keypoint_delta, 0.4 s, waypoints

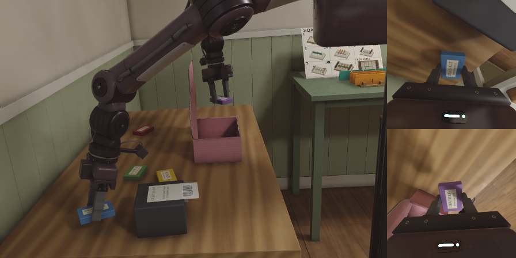R 77 361 1409, 8 99 -11, 81 -1 58, 49. L -257 431 759, -29 95 -12, 40 0 -92, 49. Base. Camera 483, -2 32 95, 100 7 0

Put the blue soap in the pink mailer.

R501500502508499503491500490 L499430500499500510507501489 B500500500
